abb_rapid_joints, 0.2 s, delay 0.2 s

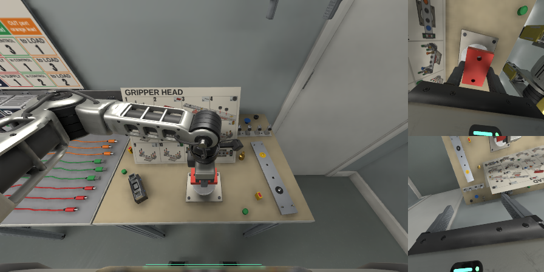R joints 125 27 -94 60 -68 115 -143, 493 -198 1319, 0 0 -100, 0 100 0, 110. L joints 77 16 -94 113 -104 89 9, 311 0 952, 0 2 -100, -100 -1 0, 49. Torso joints 490. Base. Head 0 49. Camera 118 0 1360, 66 0 -75, 0 -100 0
T_ROB_R: MoveAbsJ [124.9,26.8,-94.3,60.1,-67.6,115.1,-142.8], vmax, fine, tool0;
T_ROB_R: g_MoveTo 110.0;
T_ROB_L: MoveAbsJ [77.0,15.7,-94.4,113.3,-104.2,88.7,8.7], vmax, fine, tool0;
T_ROB_L: g_MoveTo 49.4;
Set_torso [490.0];
Set_base [0.0,0.0,0.0];
Set_head [0.0,48.8];

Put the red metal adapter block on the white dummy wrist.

T_ROB_R: MoveAbsJ [124.9,26.9,-94.3,60.2,-67.6,115.0,-142.8], vmax, fine, tool0;
T_ROB_L: MoveAbsJ [76.4,15.7,-95.1,113.0,-105.2,88.0,8.7], vmax, fine, tool0;
T_ROB_L: g_MoveTo 39.4;
Set_head [0.0,48.7];
